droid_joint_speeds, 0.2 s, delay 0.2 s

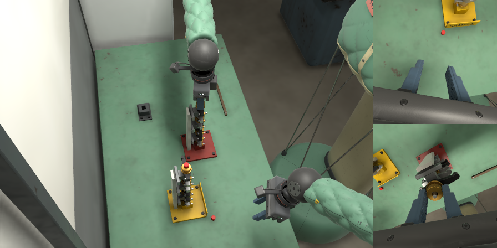R joints 80 32 -93 113 79 -86 -83, 659 -3 1032, 0 0 -100, -26 -97 0, 27. L joints 100 74 -134 133 43 -47 -123, 564 349 940, 39 -15 -91, -35 -94 0, 40. Torso joints 819. Base. Camera 856 728 1981, -12 -56 -82, -98 20 0

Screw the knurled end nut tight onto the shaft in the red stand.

[-0.13, 0.00, 0.16, 0.00, -0.07, -0.11, 2.06, 0.83, 0.00, 0.00, 0.00, 0.00, 0.00, 0.00, 0.00, 0.64, -0.002, 0.000, 0.000, 0.00]
